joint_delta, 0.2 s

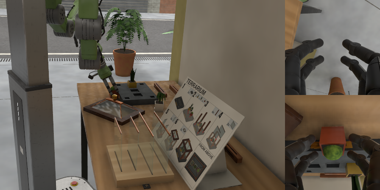R joints -60 -13 30 74 122 105 137, 360 66 46, 40 -16 -90, 34 94 -1, 59, tips 19 -38 146, 18 37 146, -18 37 146, -18 -37 147. L joints 46 -3 48 69 116 153 -18, 380 507 202, 0 0 -100, -5 100 0, 33, tips 18 25 146, 18 -24 147, -18 -24 147, -18 25 147. Torso joints 834. Base. Camera -525 -1392 672, 56 75 -36, 81 -58 6

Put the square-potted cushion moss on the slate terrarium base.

R501504491495508484511501t500500500i500501500m500501500r500498500 L500500500500500500500501t500501500i500500500m500500500r500500500 B500500500
